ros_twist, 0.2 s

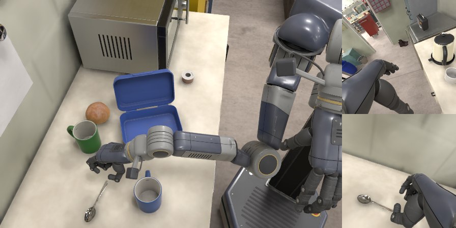R 584 -501 950, 36 -12 -92, 25 -94 22, 14, tips 17 26 106, 18 68 108, 6 44 74, -10 40 66, -21 39 60. L 459 -77 1280, 13 -16 -98, -79 -62 0, 96, tips 15 12 123, 21 -106 124, 4 -106 125, -13 -107 122, -28 -104 102. Camera 777 -118 1770, -49 -35 -80, -59 81 1

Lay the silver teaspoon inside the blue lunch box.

right_twist: {linear: {x: 0.109, y: -0.011, z: -0.164}, angular: {x: 0.60, y: 0.16, z: 0.21}}
right_gripper: {position: 0.015}
right_thumb: {thumb_x: 0.000, thumb_y: 0.000, thumb_z: 0.000}
right_index: {index_x: 0.000, index_y: 0.000, index_z: 0.000}
right_middle: {middle_x: 0.000, middle_y: 0.000, middle_z: 0.000}
right_ring: {ring_x: 0.000, ring_y: 0.000, ring_z: 0.000}
right_little: {little_x: 0.000, little_y: 0.000, little_z: 0.000}
left_twist: {linear: {x: 0.000, y: 0.000, z: 0.000}, angular: {x: 0.00, y: 0.00, z: 0.00}}
left_gripper: {position: 0.096}
left_thumb: {thumb_x: 0.000, thumb_y: 0.000, thumb_z: 0.000}
left_index: {index_x: 0.000, index_y: 0.000, index_z: 0.000}
left_middle: {middle_x: 0.000, middle_y: 0.000, middle_z: 0.000}
left_ring: {ring_x: 0.000, ring_y: 0.000, ring_z: 0.000}
left_little: {little_x: 0.000, little_y: 0.000, little_z: 0.000}
